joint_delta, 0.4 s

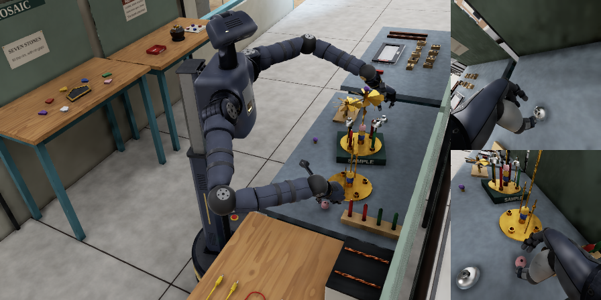R joints 27 65 -40 106 95 -54 -11, 452 -244 48, -24 29 -93, 77 63 0, 38, tips 15 21 124, 24 73 126, 6 74 126, -10 40 66, -22 39 60. L joints 90 50 -108 74 59 -54 70, 676 401 80, 0 0 -100, -87 -49 0, 23, tips 15 -21 125, 15 -73 126, 7 -44 74, -10 -41 66, -21 -40 59. Torso joints 724. Base. Camera 503 -1385 1103, -28 76 -58, 96 27 -11

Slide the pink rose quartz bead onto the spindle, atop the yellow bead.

R479480489473489522471499t500500500i500500500m501499500r500500500l500500500 L500500500500500500500501t500499500i500500500m500500499r500500500l500500500 B500500500
